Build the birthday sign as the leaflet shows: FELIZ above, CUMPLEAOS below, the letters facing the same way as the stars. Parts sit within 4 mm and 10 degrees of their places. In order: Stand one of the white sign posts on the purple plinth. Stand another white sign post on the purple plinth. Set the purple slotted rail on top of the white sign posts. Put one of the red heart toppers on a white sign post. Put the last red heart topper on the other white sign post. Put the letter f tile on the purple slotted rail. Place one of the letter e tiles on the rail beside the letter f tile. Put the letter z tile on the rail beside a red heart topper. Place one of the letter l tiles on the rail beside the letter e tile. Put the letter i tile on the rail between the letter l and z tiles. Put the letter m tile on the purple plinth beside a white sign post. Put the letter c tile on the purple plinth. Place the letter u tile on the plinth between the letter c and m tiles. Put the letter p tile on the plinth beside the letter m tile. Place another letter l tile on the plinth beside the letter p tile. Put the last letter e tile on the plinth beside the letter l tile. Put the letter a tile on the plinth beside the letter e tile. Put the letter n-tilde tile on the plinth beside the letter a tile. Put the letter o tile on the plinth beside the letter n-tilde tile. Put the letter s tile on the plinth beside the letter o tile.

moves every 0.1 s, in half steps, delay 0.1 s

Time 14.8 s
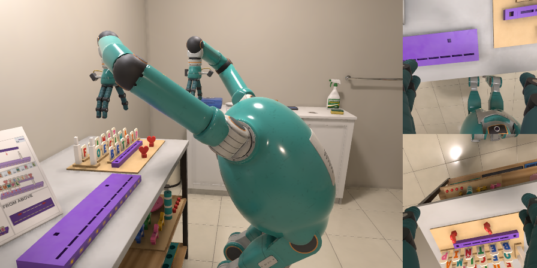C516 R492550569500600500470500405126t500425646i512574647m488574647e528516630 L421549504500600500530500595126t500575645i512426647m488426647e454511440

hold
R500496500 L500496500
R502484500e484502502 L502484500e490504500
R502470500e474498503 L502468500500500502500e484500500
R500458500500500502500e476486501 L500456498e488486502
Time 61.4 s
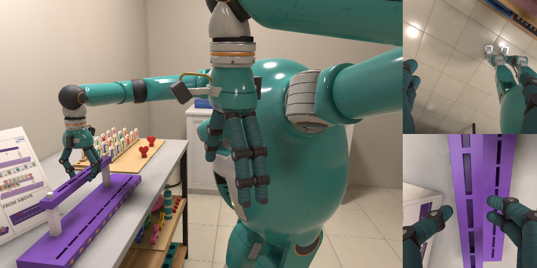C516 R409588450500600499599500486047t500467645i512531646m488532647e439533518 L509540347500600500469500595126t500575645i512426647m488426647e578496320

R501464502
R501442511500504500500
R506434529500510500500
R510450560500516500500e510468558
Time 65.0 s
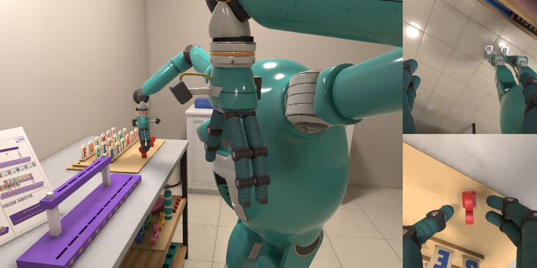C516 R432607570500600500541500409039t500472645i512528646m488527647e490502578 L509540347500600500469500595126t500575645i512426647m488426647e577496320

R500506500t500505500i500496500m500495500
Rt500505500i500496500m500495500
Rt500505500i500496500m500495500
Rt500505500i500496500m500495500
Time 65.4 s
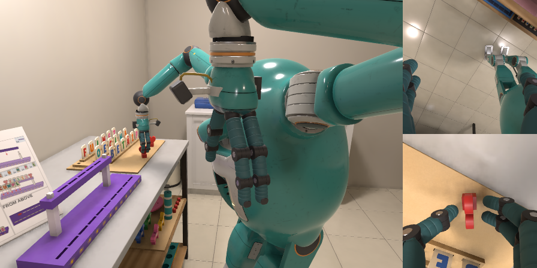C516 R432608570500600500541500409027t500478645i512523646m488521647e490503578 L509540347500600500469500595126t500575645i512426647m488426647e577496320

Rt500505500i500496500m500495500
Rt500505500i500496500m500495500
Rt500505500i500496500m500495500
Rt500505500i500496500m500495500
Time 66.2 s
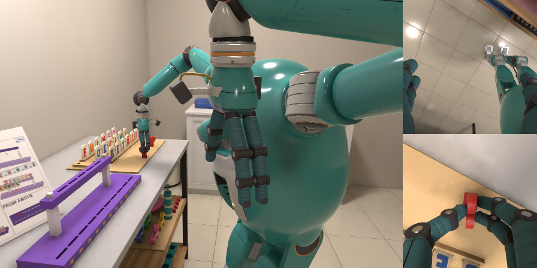C516 R432608570500600500541500409007t500488646i512515647m488511647e490503578 L509540347500600500469500595126t500575645i512426647m488426647e577496320

R500488500t500504498i500498499m500496498
R499476498t500508496i500496498m500494497
R500462496500496500500t500512495i500494497m500491496
R501442479500492500500
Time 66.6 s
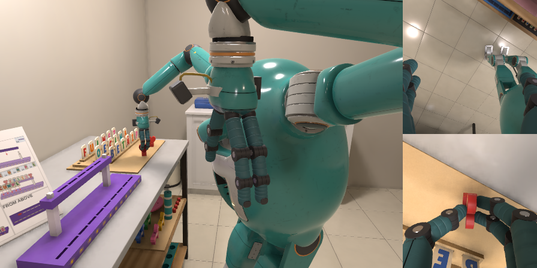C516 R432603569500600500542500409006t500489645i512514646m488510647e491500578 L509540347500600500469500595126t500575645i512426647m488426647e577496320

R501432459502488499500i500493497
R500436435502484499500
R501450414500482500500e505498502
R501464401500482500500
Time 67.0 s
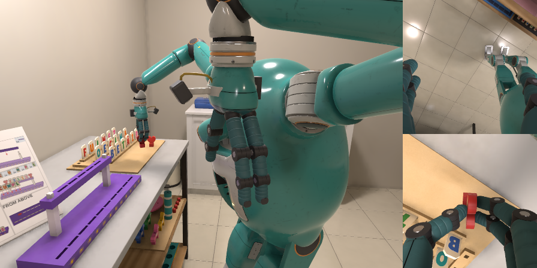C516 R432589556500600501551501414005t500490645i512514646m488510647e494495577 L509540347500600500469500595126t500575645i512426647m488426647e577496320

R501474396500482500500
R503480395499482498500
R502480394499482498500
R502478394500482500500
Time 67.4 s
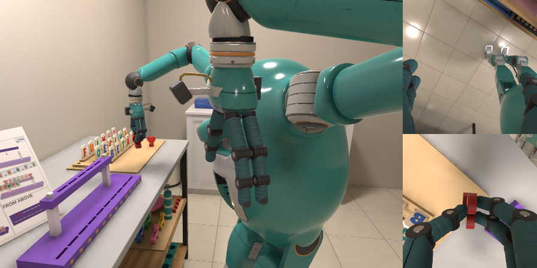C516 R432584533500600501563500422005t500490645i512514646m488510647e488501577 L509540347501600500469500595126t500575645i512426647m488426647e577496320

R502480394498482501500
R502480394497482499500
R500480394499482498500
R498480395500482500500
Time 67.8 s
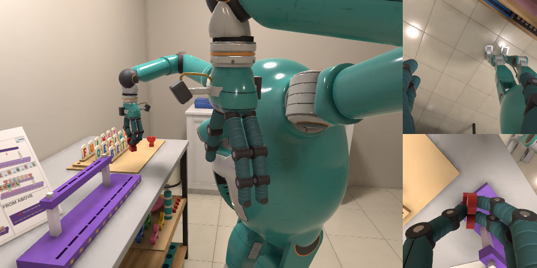C516 R433580510500600500573500432005t500490645i512514646m488510647e474512572 L509540347500600500469500595126t500575645i512426647m488426647e577496320

R495480394500482500500
R491480395500482500500e419538429
R485480395500482500500e423528420
R478480396500480500500
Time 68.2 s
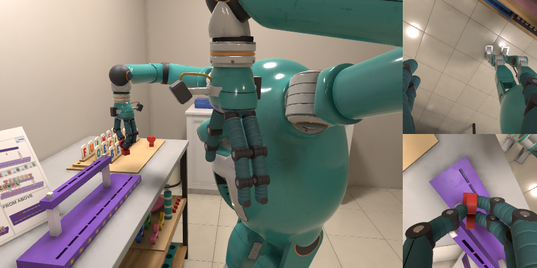C516 R431575487500600500582500442005t500490645i512514646m488510647e456521557 L509540347501600500469500595126t500575645i512426647m488426647e577496320

R472480397500482500500
R469482399499482498500
R467480400497482499500
R464480399498482501500
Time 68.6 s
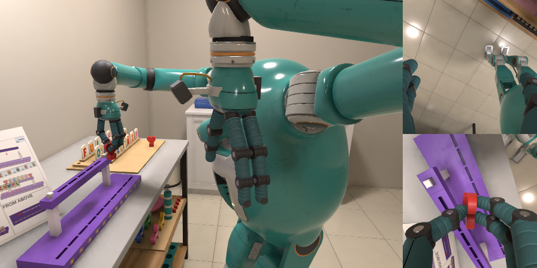C516 R424571465501600500589500454005t500490645i512514646m488510647e444525536 L509540347501600500469500595126t500575645i512426647m488426647e577496320

R463480402501482502500
R464482399500482500500
R464480399498482501500
R463482402498482501500
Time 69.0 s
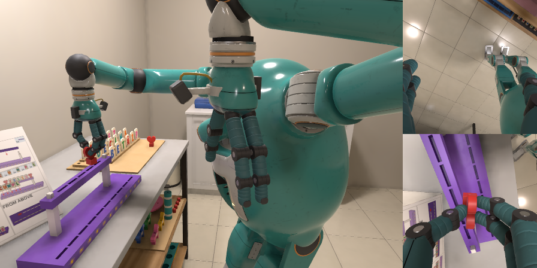C516 R416567444501600500594499467005t500490645i512514646m488510647e438523513 L509540347501600500469500595126t500575645i512426647m488426647e577496320

R463482402498482501500
R465484401498482501500
R466490403499482503500
R469508417499484503500
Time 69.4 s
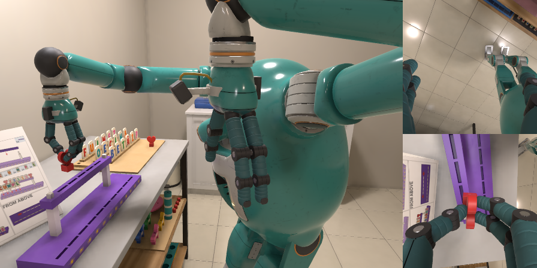C516 R407563420501600500598500481005t500490645i512514646m488510647e440519488 L509540347500600500469500595126t500575645i512426647m488426647e577496320

R474526437499486503500
R484536465498492501500
R495536489
R498524501
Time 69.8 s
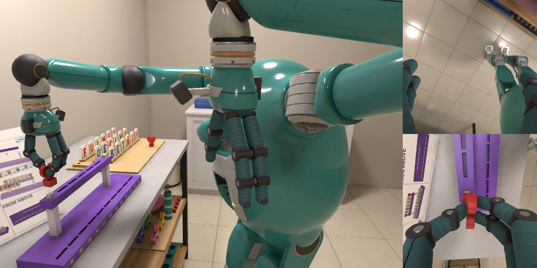C516 R405570413500600500599500486005t500490645i512514646m488510647e443521476 L509540347500600500469500595126t500575645i512426647m488426647e577496320

hold
R500500500
hold
hold
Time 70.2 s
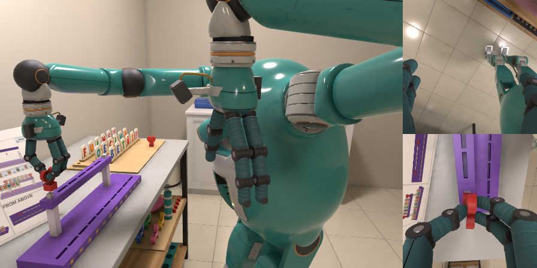C516 R405571413500600500599500486005t500490645i512514646m488510647e443522477 L509540347500600500469500595126t500575645i512426647m488426647e578496320

R496502502499496498500
R496502500499490498500
R496504500498488496500
R496504500498490496500
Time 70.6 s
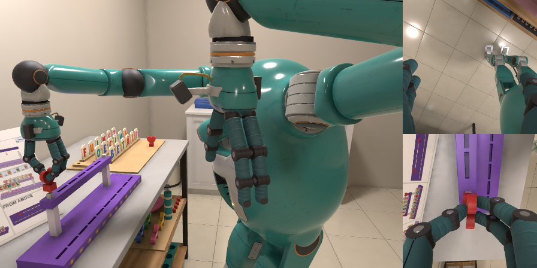C516 R404571413501600499600499492005t500490645i512514646m488510647e443522476 L509540347500600500469500595126t500575645i512426647m488426647e577496320

R496504500498490496500
R496504500498490496500
R497506499499494498500
R500506500
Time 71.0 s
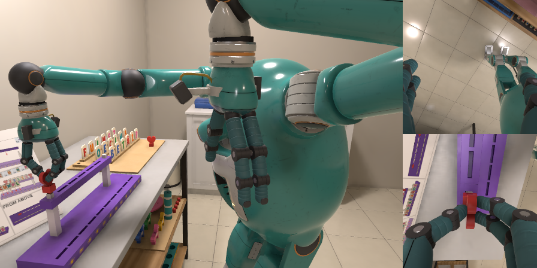C516 R403572413504600498600496498005t500490645i512514646m488510647e444522475 L509540347500600500469500595126t500575645i512426647m488426647e577496320

R500508500
R498510501
R500514500
R500514500
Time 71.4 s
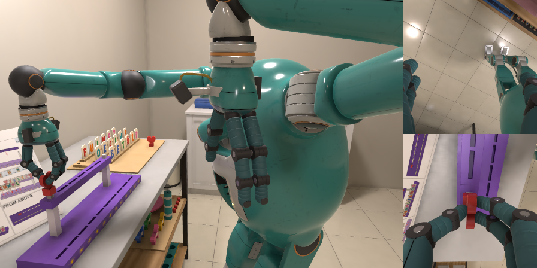C516 R403574414504600498600496498005t500490645i512514646m488510647e444524475 L509540347500600500469500595126t500575645i512426647m488426647e577496320

R500514500
R500510500
R500506500
hold
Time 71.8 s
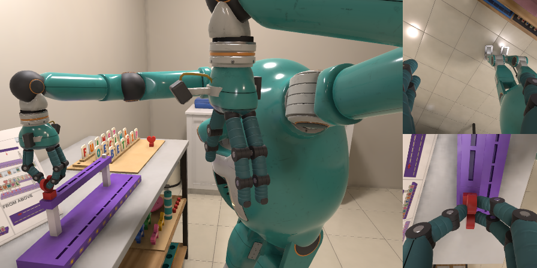C516 R403576414504600498600496498005t500489645i512514646m488511647e443525476 L509540347500600500469500595126t500575645i512426647m488426647e578496320

hold
Rt500505498i500497499m500495498
R500500500t500499500i500500501m500500501
Rt500498500i500501500m500501500
Rt500497500i500503500m500503500
Rt500497499i500504499m500504499
R500496500t500492500i500508500m500509500
R500480500t500491500m500509499
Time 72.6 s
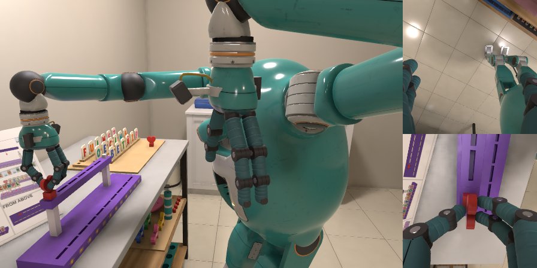C516 R403576414504600498600496498016t500484645i512519646m488516647e443525476 L509540347500600500469500595126t500575645i512426647m488426647e577496320

R501464502i500503501m500507500
R503458523500506500500m500503500e489474531
R508462550500512500500
R510480580500518500500
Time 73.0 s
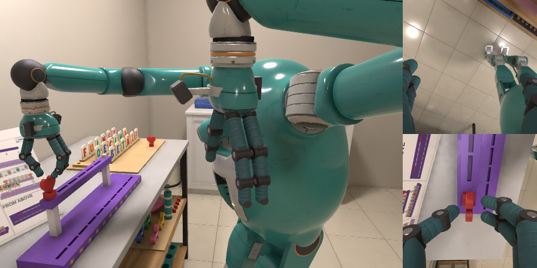C516 R404568419503600498600497494027t500477645i512522647m488522647e441520483 L509540347500600500469500595126t500575645i512426647m488426647e578496320

R513500599502520499500
R514510607502522499500
R516512606500524500500
R516514606500524500500
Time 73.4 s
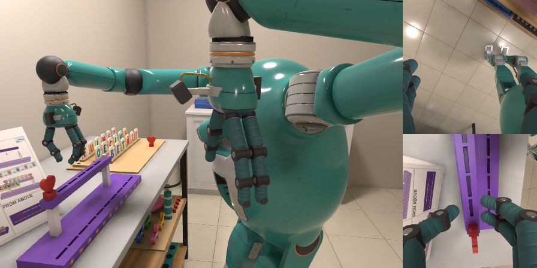C516 R407569441502600498597497477027t500477645i512522647m488522647e438524508 L509540347500600500469500595126t500575645i512426647m488426647e578496320

R515514605502524499500e514506605
R514514605502524499500e521500602
R514512607502522499500
R516514606502522499500
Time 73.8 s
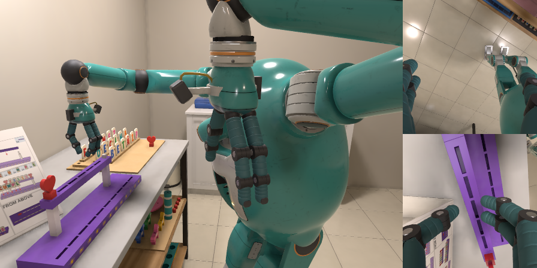C516 R411572464502600498592498461027t500477645i512522647m488522647e442525531 L509540347500600500469500595126t500575645i512426647m488426647e578496320

R516514606502524499500
R515514605502524499500
R515514605502522499500
R516514606500522500500
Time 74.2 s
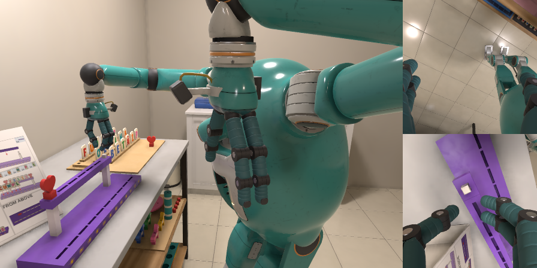C516 R414575487502600499584498445027t500477645i512522647m488522647e452524551 L509540347500600500469500595126t500575645i512426647m488426647e578496320

R516514606500524500500
R516514606502524499500e565466570
R515512604502522499500
R514512605500522500500
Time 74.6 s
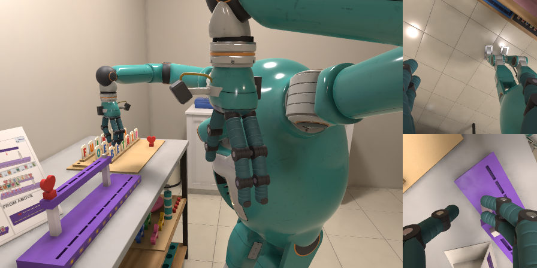C516 R418578510501600499573498431027t500477645i512522647m488522647e466518567 L509540347500600500469500595126t500575645i512426647m488426647e578496320

R516514606500524500500
R516514606502524499500
R515514605502522499500
R516514606500522500500
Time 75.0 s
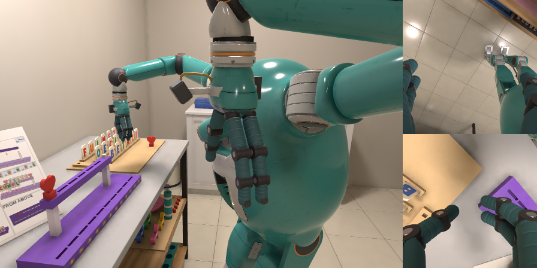C516 R421582533501600499560498420027t500477645i512522647m488522647e480508575 L509540347500600500469500595126t500575645i512426647m488426647e578496320

R516512606500524500500
R516512606501524502500
R515514605503522501500
R515514605502522499500
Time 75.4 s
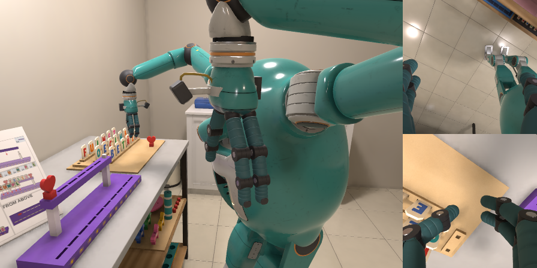C516 R425584556501600499544499410027t500477645i512522647m488522647e491499577 L509540347500600500469500595126t500575645i512426647m488426647e578496320

R516514606500524500500
R516514606501524502500
R515514605503522501500
R515514605502522499500
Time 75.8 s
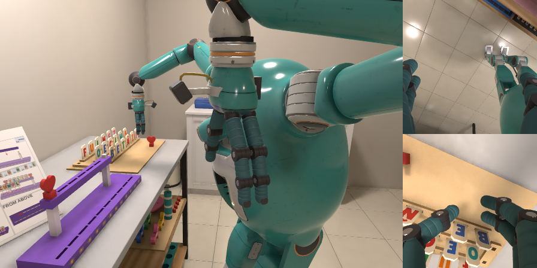C516 R428587579500600499528499404027t500477645i512522647m488522647e494495577 L509540347500600500469500595126t500575645i512426647m488426647e578496320

R515514605500524500500
R515516605500524500500
R516520602501522502500
R514528589503520501500
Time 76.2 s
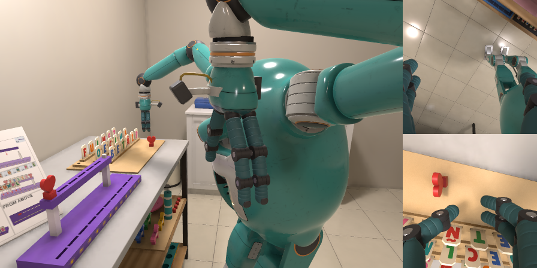C516 R432591602500600499511499401027t500477645i512522647m488522647e493498578 L509540347500600500469500595126t500575645i512426647m488426647e578496320

R511536573503518501500
R506540542500512500500
R501536515500506500500
R501522502
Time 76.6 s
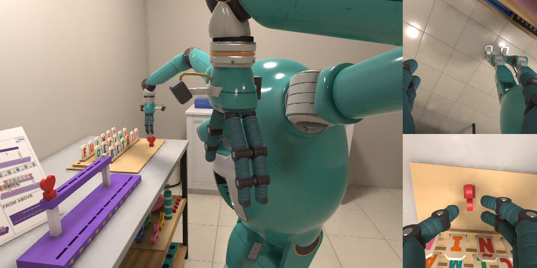C516 R433600612500600500501500400027t500477645i512522647m488522647e490505579 L509540347500600500469500595126t500575645i512426647m488426647e578496320

hold
R500500500
hold
R500504500t500503501i500495500m500496500
R501516497t500504501i500494500m500495500
